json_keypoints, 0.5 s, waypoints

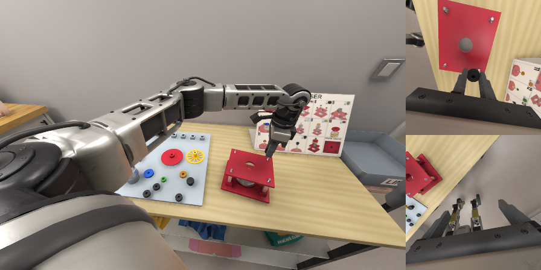R 365 -172 330, 0 0 -100, 0 -100 0, 110. L 536 82 170, -1 0 -100, 95 30 -1, 26. Base. Head 39 39. Camera 107 54 532, 60 49 -63, 63 -78 0
{"right": {"points": [365.2, -172.5, 449.6, 365.3, -107.4, 329.7, 365.3, -237.4, 329.6]}, "left": {"points": [536.8, 82.1, 290.3, 557.9, 89.4, 170.2, 513.9, 75.6, 170.4]}, "base": [0.0, 0.0, 0.000], "head": [0.678, 0.682]}

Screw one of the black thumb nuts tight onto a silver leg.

{"right": {"points": [365.0, -172.7, 448.8, 365.0, -107.5, 328.9, 365.0, -237.5, 328.8]}, "left": {"points": [563.9, 65.7, 264.0, 580.8, 72.5, 144.1, 548.2, 58.8, 143.9]}}
